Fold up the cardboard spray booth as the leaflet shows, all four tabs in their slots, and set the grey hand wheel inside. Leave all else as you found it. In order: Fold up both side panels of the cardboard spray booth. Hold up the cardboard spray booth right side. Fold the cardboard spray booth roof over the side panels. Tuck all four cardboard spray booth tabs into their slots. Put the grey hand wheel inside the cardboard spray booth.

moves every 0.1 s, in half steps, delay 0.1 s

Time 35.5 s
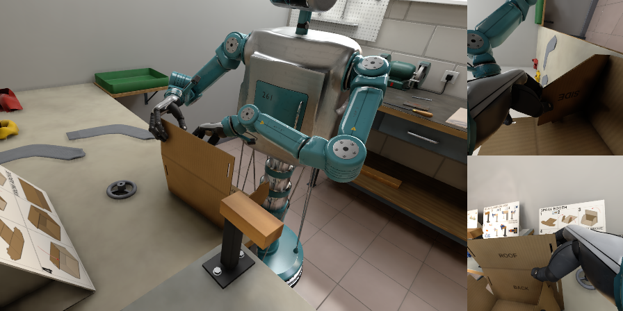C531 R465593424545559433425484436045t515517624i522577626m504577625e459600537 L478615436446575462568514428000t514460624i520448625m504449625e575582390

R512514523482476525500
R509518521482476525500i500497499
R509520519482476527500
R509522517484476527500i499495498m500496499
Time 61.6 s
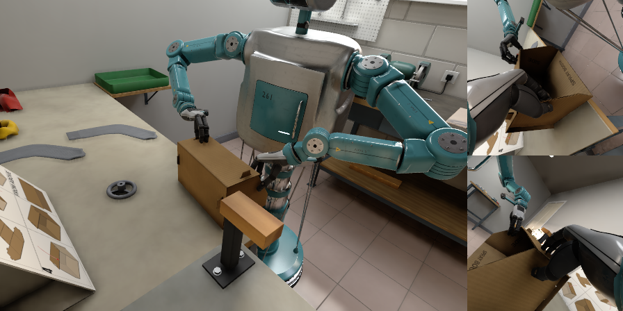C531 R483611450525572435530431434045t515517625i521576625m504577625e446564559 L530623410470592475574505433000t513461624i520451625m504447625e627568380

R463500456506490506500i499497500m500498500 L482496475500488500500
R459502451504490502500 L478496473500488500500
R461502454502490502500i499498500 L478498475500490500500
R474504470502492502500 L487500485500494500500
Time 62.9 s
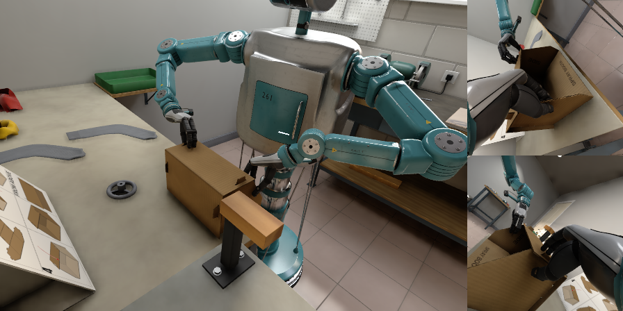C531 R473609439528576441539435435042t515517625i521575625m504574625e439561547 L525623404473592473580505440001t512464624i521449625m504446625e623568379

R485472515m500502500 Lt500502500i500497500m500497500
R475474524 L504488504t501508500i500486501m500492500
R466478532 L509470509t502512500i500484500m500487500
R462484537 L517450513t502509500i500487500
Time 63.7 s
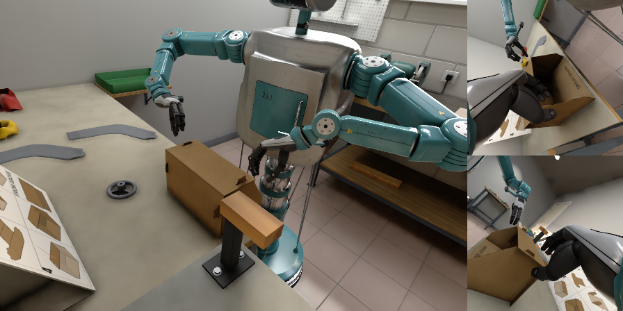C531 R463602449528576441539435435044t515517625i521576625m504576625e442552557 L531609405473592473580505440029t515475624i521431625m504431625e630561379

L551486451
L536494462
L519498481
L504500494
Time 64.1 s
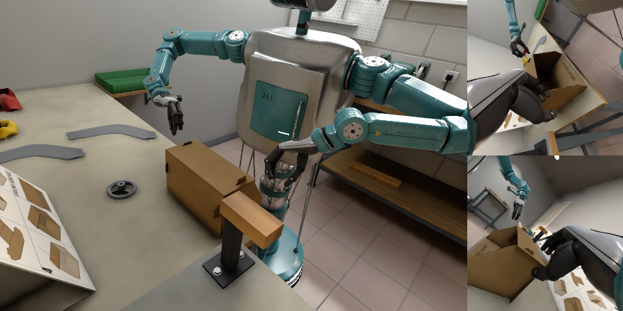C531 R461601451528576441539435435044t515517625i521576625m504576625e442552558 L541605396473592473580505440030t515476624i521431625m504431625e642555384

hold
hold
hold
Rt500497500i500504501m500497499
Rt500489501i498513502m500484490
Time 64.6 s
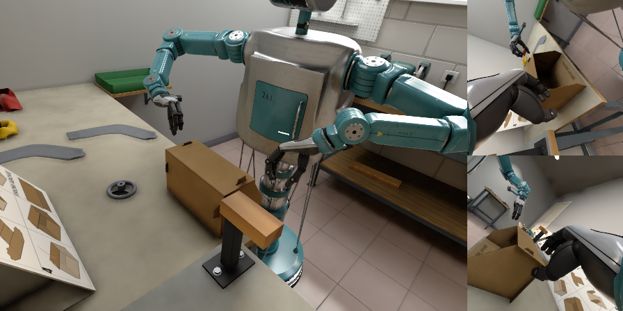C531 R461602451528576441539435435044t515517625i521576625m504576625e442552558 L542605396473592473580505440030t515476624i521431625m504431625e643554384

Rt500479500i496521500m501470471
Rt500477499i495520498m502473461
Rt500481497i496516496m501487466
Rm501499481
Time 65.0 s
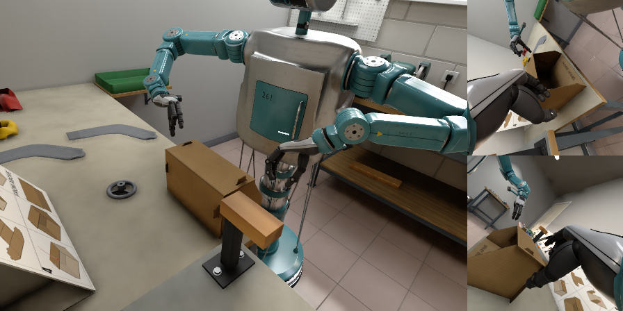C531 R461602451528576441539435435062t515495625i516599626m505545589e442552558 L542605396473592473580505440030t515476624i521431625m504431625e643554384

Rm501499491
Ri500502500m500499495
Rm500499497
Rt500505501i500496501
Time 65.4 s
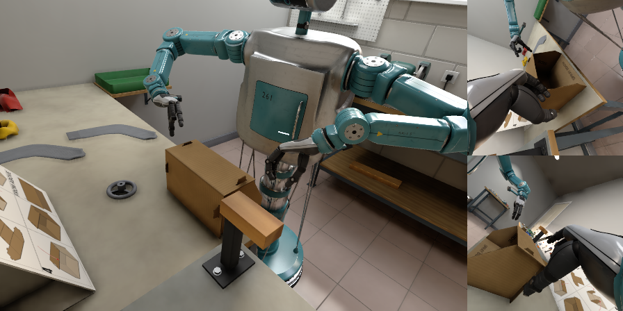C531 R461602451528576441539435435073t515488623i515606623m506544575e442552558 L542605396473592473580505440030t515476624i521431625m504431625e643554384

R494500500498502502500t500512501i500488502
R488502501497506508500t500516501i500488501
R478506503495510516500t500513500i500487500
R468508506491512523500t500513500i500487500
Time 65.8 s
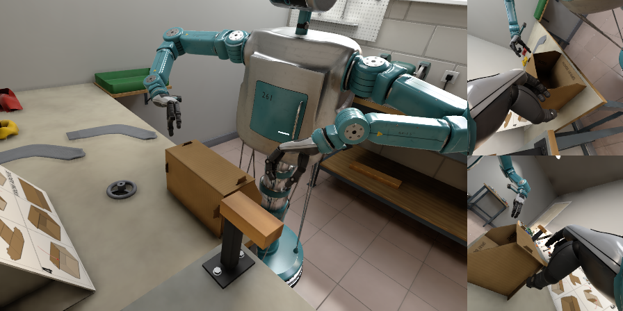C531 R459602451523576439539435435052t515502624i515593625m506544574e443552558 L542605396473592473580505440030t515476624i521431625m504431625e643554384

R458512507490516529500t500503500i500497500
R452514505490520533500t500512500i500490500m500500498
R452514499490520533500t500504500i500496500m500499500
R455518491494520532500t500507500i500492500m500500499
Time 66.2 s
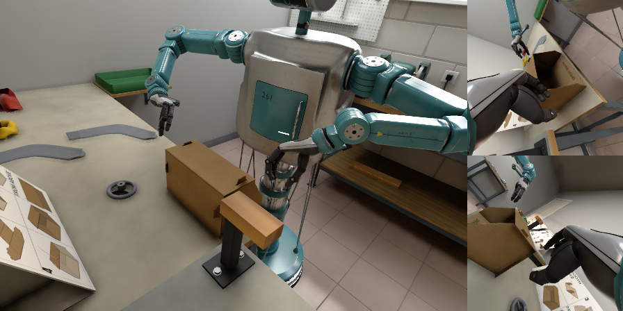C531 R449604452500574433544440434035t515513624i515582625m506544573e444550561 L542605396473592473580505440030t515476624i521431625m504431625e643554384

R463522482498520530500t500498500i500499500m500500501
R472522474500518526500t500499500
R478522471502516524500i500502500
R480520473503514520500
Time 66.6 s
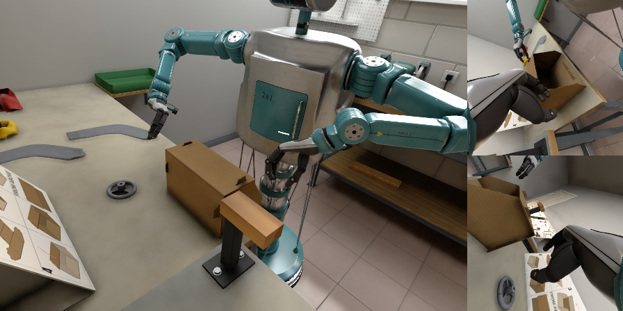C531 R441608447477570433547447429033t515513624i515579625m506544574e444552560 L542605396473592473580505440030t515476624i521431625m504431625e643554384

R484518477505512516500
R485514479503510514500
R489514481503508512500
R487514481505508512500
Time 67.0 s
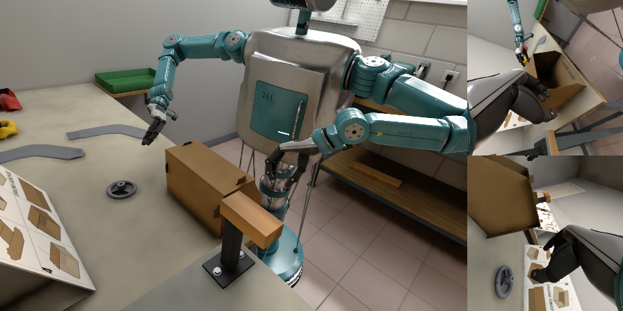C531 R438612443464569437546454424034t515514624i515580625m506544574e443558556 L542605396473592473580505440030t515476624i521431625m504431625e643554384

R484518475507510514500
R478524465511514517500
R473530460517516519500
R473534460521514517500
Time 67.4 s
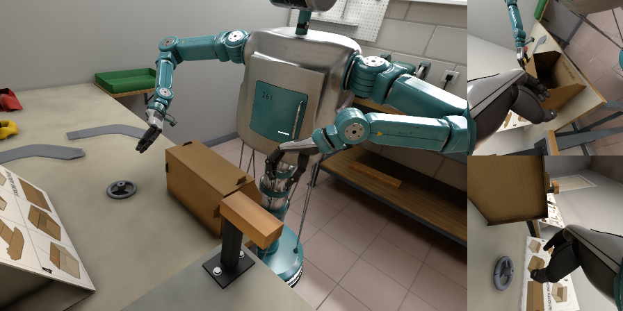C531 R435615438455568443544461419034t515513624i515580625m506544574e440559549 L542605396473592473580505440030t515476624i521431625m504431625e643554384

R475536462523512515500
R479536461523510513500e476468409
R484538463525508508500e477436387
R480538465525506508500e486412371
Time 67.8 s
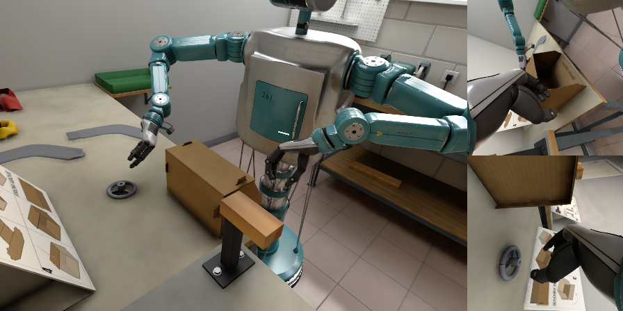C531 R429624429442571459540481410034t515513624i515580625m506544574e435557533 L541605396473592473580505440030t515476624i521431625m504431625e643554384

R478536471525506508500e503412360
R474532478520506507500e514432381
R479526485512504505500e513468429
R490516495506500502500e508492467
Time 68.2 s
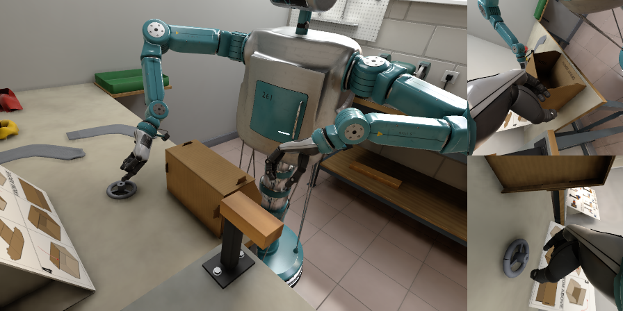C531 R424631423437573472537497407034t515513624i515580625m506544574e435541507 L542605395473592473580505440030t515476624i521431625m504431625e643554384

R498506500e502500494
R502500500
hold
hold
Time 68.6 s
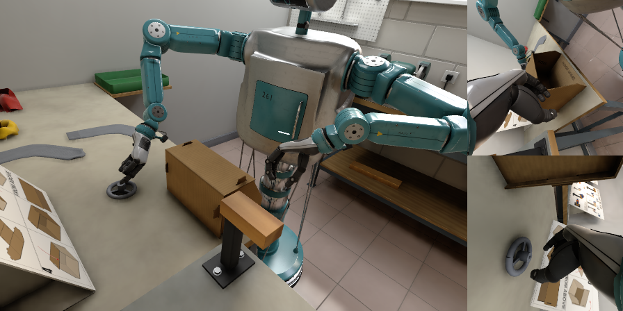C531 R423632423437573473537498407034t515513624i515580625m506544574e435541504 L542605396473592473580505440030t515476624i521431625m504431625e643554384

hold
R500506498t500505500i500495500
R498516496502502500500
R496526494t500505500i500495500
R496534496502502500500t500504500i500495500
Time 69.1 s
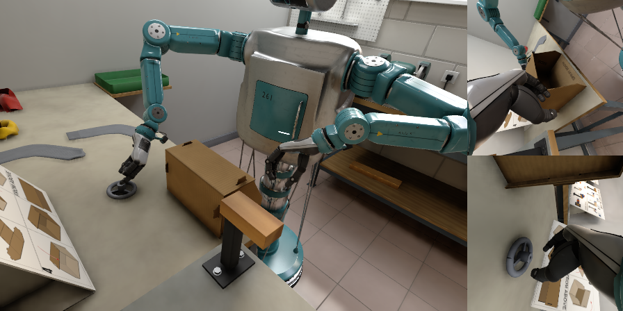C531 R423633423437573474537499407029t515517624i515577625m506544574e436542503 L542605396473592473580505440030t515476624i521431625m504431625e643554384

R496532498t500504500i500495500
R498528498t500504500i500495500e502526496
R500520498t500504500i500495500e500524504
R500512500t500504500i500495500e499518508
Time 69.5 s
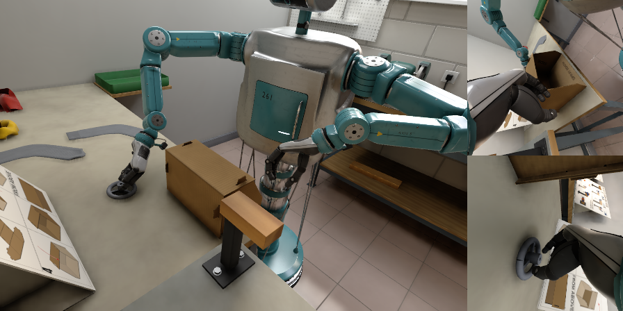C531 R422640422436573475536500407021t515521624i515571625m506544574e436547500 L542605396473592473580505440030t515476624i521431625m504431625e643554384

Rt500504500i500495500e498510506
Rt500504500i500495500
Rt500505500i500495500
Rt500505500i500495500
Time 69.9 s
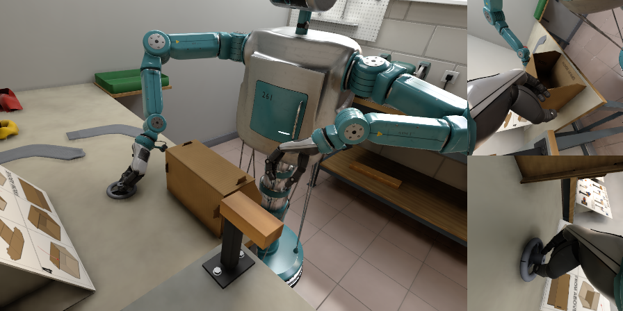C531 R422641422436573475536500407014t515526624i516565625m506544574e436549502 L541605396473592473580505440030t515476624i521431625m504431625e643554384

Rt500501500i500499500
Rt501511497i502489497m500500499
R498498500500498500500t502522493i504479492m500500497
R500494500t503530488i505472487
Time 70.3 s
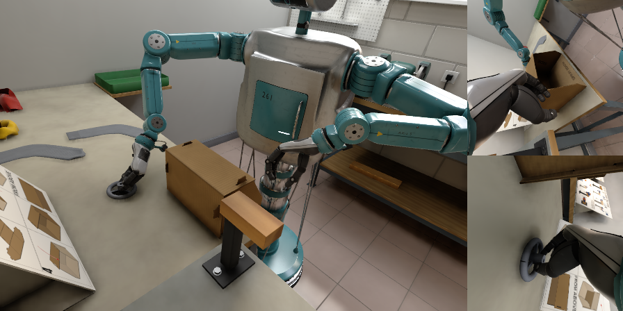C531 R422641422437573475536500407010t516528624i516562626m506544574e436549502 L542605396473592473580505440030t515476624i521431625m504431625e643554384

R502482504500494500500t502525490i503475489m500500497
R504468506500488500500t501522492i502478491m500500497
R507460508500484502500t501524492i502475490m500500497
R507456508500484502500t503527490i503473488m500500497
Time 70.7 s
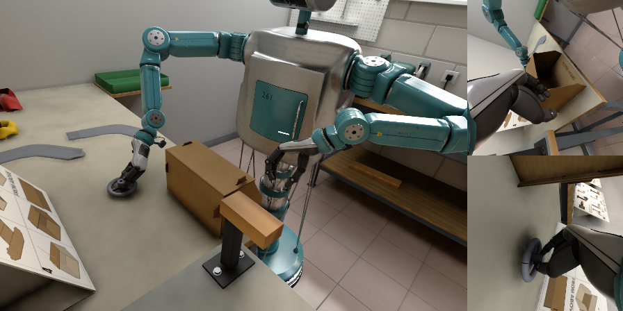C531 R423637423438573471542500409008t516530624i515561625m506544570e435547504 L541605396473592473580505440030t515476624i521431625m504431625e643554384

R507466508500488500500t503528489i504472487m500500497
R504478504500492500500t505529488i500472486m500500497
R502496502t503519492i503484492m500500497
Rm500500497
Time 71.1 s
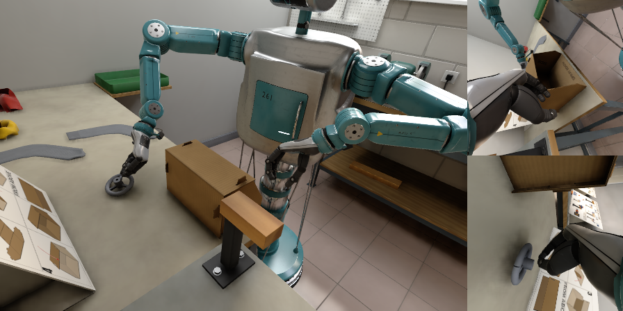C531 R424631424440573466549500413000t514541621i518549621m506544566e434542509 L542605396473592473580505440030t515476624i521431625m504431625e643554384

Rt501496503i498507504m500500509
Rt502498503i499506504
Rt501500503i499503503
R500500500t500503501i500497501
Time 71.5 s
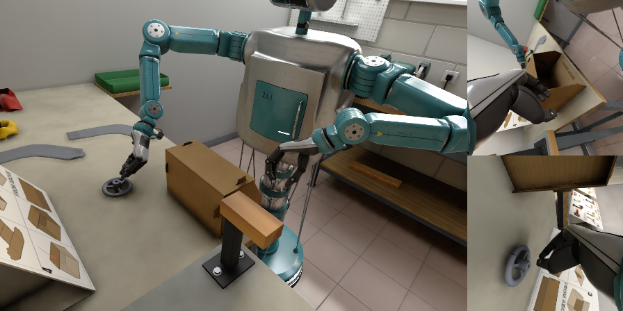C531 R424631424440573467549500413000t515539624i516555625m506543573e434542509 L542605396473592473580505440030t515476624i521431625m504431625e643554384

Rt501504499i501495499
Rt502516494i503484494m500500498
Rt503524490i505476489m500500497
Rt502516494i503484493m500500497
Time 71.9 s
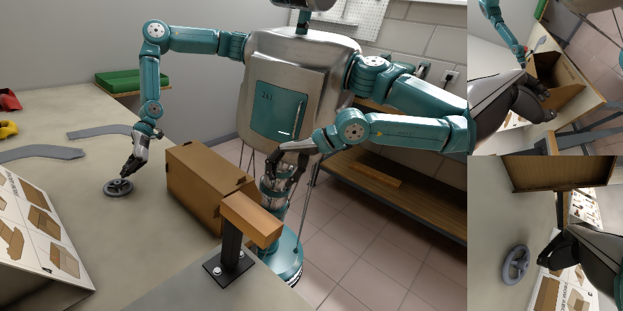C531 R424631424440573467549500413000t515542624i517551625m506544573e434542509 L542605396473592473580505440030t515476624i521431625m504431625e643554384

Rt502510496i502490496
R498502500500502500500t501492499i500508500m500500501
R494504500500504500500t500476500i499523501m500500503
R492506501500506500500t500476501i498524501
R492506501500508500500t500478500i499522500
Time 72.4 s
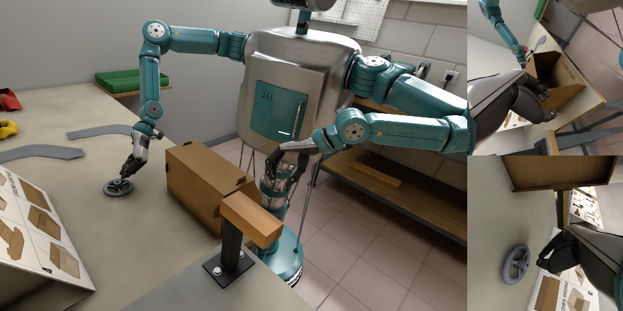C531 R424632424440573467548500412003t515534624i517560626m506544573e434542508 L542605396473592473580505440030t515476624i521431625m504431625e643554384

R490508501500510500500t500489500i499511500
R490508499500510500500
R490508501500510500500i500501500
R490506501500508500500i500499499
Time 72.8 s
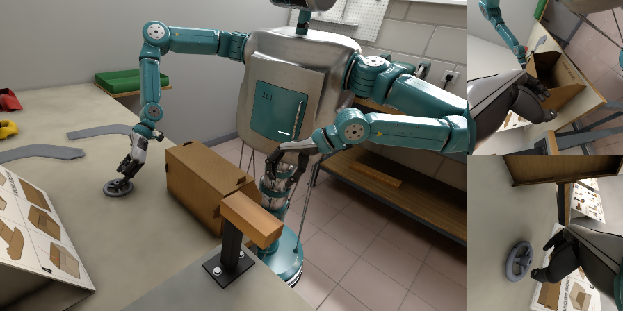C531 R422633424438573471542500409034t515514624i515581626m506544574e435543507 L542605396473592473580505440030t515476624i521431625m504431625e643554384

R490506501500508500500t500501500
R494506500500506500500
R496504500500504500500i500499500
hold
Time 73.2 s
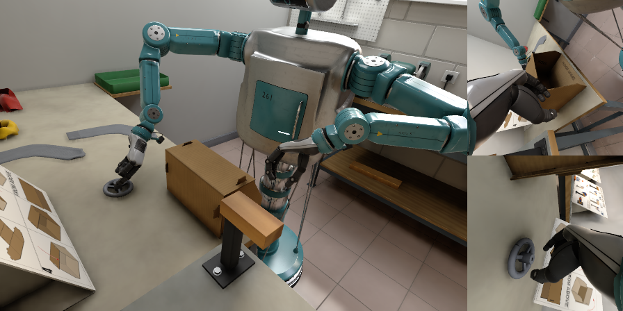C531 R420634424436573475537500407034t515514624i515580625m506544574e435543505 L542605396473592473580505440030t515476624i521431625m504431625e643554384

hold
R500502500
R498506498t500505500i500495500
R498512498
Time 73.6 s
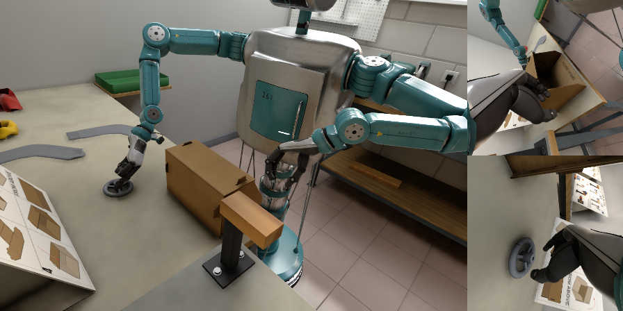C531 R419635424436573475536500407033t515514624i515579625m506544574e435543505 L542605396473592473580505440030t515476624i521431625m504431625e643554384

R496520498i500495500
R494526498t500504500i500495500
R496524498t500504500i500495500
R498518498t500504500i500495500
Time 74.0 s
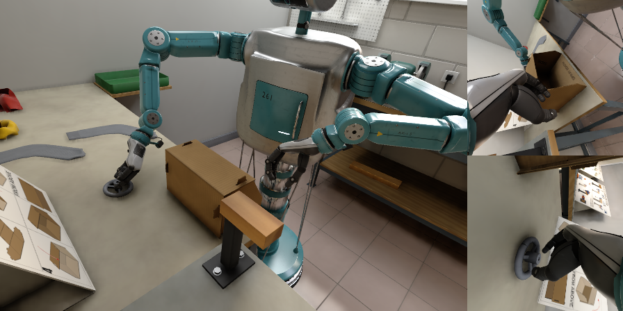C531 R418639424436573475536500407024t515520624i515572626m506544574e435547504 L542605396473592473580505440030t515476624i521431625m504431625e643554384

R500512500t500504500i500495500
R500508500t500504500i500495500
Rt500504500i500494500
Rt500504500i500494500
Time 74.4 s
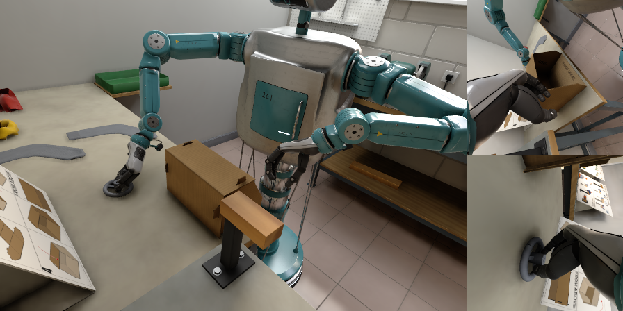C531 R418642424436573475536500407016t515524624i515566626m506544574e436549503 L542605396473592473580505440030t515476624i521431625m504431625e643554384

Rt500504500i500494500
Rt500505500i501494500
Rt500505499i501494498
Rt501516495i502484493m500500498
Rt502526490i504475488m500500497
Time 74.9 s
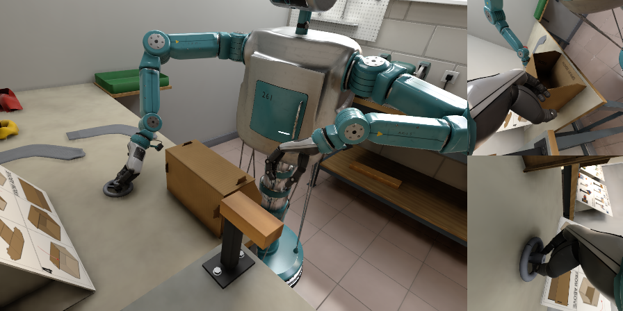C531 R418642424436573475536500407011t515527625i516561626m506544574e436550503 L542605396473592473580505440030t515476624i521431625m504431625e643554384

Rt503529489i505472487m500500497
Rt503529489m500500497
R502498500m500500497
R500492500i503475488m500500497
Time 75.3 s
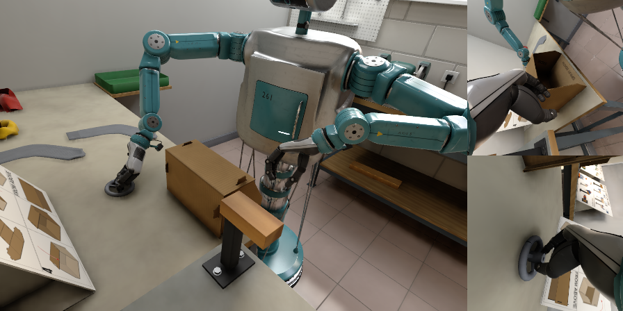C531 R418642424436573475536500407007t515530624i518558625m506544570e436550503 L542605396473592473580505440030t515476624i521431625m504431625e643554384

R502482502502498500500t503521493i502481492m500500497
R504470504500492500500t502516495i501485494m500500497
R509464507500486500500t502518494i502484493m500500497
R509464513500484500500t501514495i502487494m500500497
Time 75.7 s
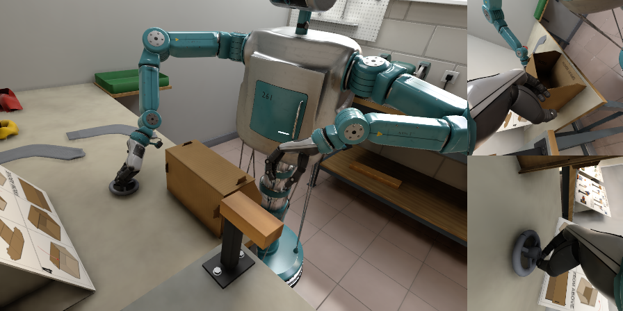C531 R419638424437573474538500408000t516539621i517549622m506544567e435547505 L541605396473592473580505440030t515476624i521431625m504431625e643554384

R507468510500484500500t502517494i503485493m500500497
R504482506500490500500t499497503i498506504m500499510
Rt499498503i497505504
Rt500501502i499502502
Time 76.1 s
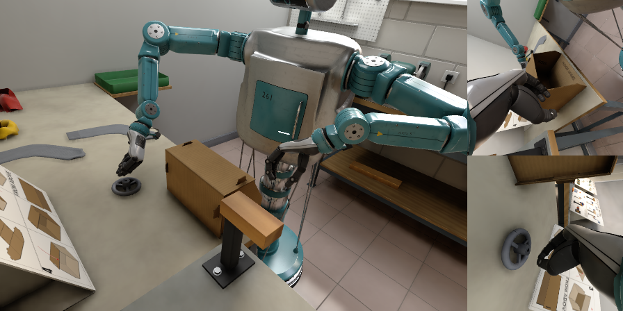C531 R420632426440573467547500412000t515539622i518550623m507543566e434543511 L542605396473592473580505440030t515476624i521431625m504431625e643554384

R500500500t500504501i500498500
Rt500501501i500502501m500500502
Rt500486502i499516503m499502515
Rt500470502i500534502m498520538
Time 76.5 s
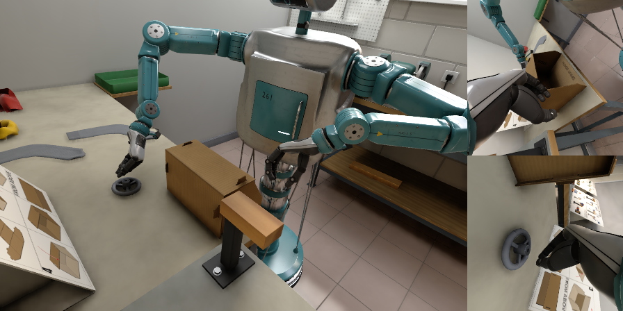C531 R420632426440573467548500412000t515539625i516554626m506543575e434543511 L542605396473592473580505440030t515476624i521431625m504431625e643554384

Rt501463501i504543499m498544546
Rt501464497i504537496m498552532
Rt500475496i502521496m500537512
Ri502510497m500518501
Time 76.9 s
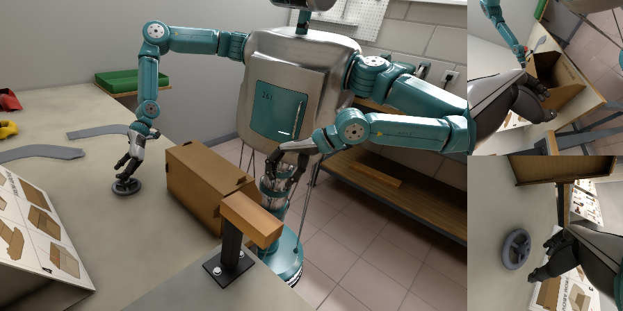C531 R420632426440573467548500412073t516502627i519596627m504582624e434543511 L542605396473592473580505440030t515476624i521431625m504431625e643554384

Rm500512499
hold
hold
R500500500502500498500t500509501i501496500m500492500
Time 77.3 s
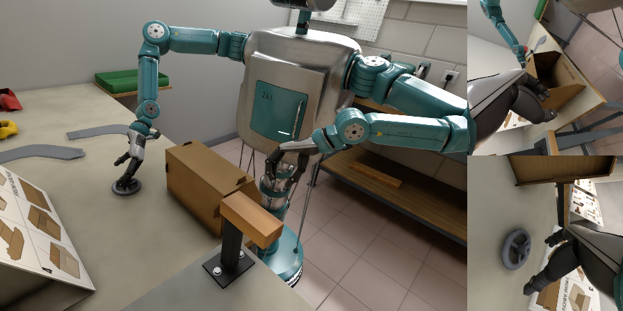C531 R420632426440573467548500412096t515489623i521603625m504604625e434543511 L542605396473592473580505440030t515476624i521431625m504431625e643554384

R502502500502498496500t500515501i500490500m500488500
R504502500504498494500t500515501m500488500
R506504502505498492500t500512500i500494498m500488500
R506502502505496492500t500512500i500493499m500488500
